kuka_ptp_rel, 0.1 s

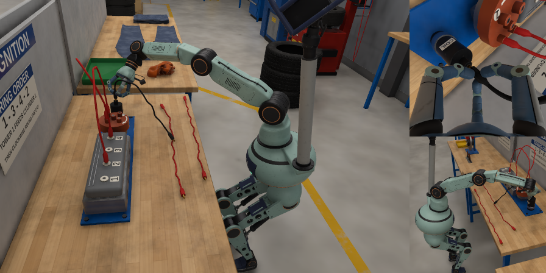R joints 34 51 37 53 78 -80, 672 -233 167, 48 53 -70, 60 38 71, 15, tips 0 -15 129, 15 6 131, -15 7 131. Torso joints 158. Base. Camera 514 1176 834, -17 -82 -54, -98 16 6

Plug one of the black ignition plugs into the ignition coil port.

PTP_REL {A1 0.02, A2 -0.03, A3 0.32, A4 0.04, A5 -0.15, A6 -0.24}
GRIP(0.8)
SET_thumb({thumb_x 0.0, thumb_y -1.1, thumb_z 2.1})
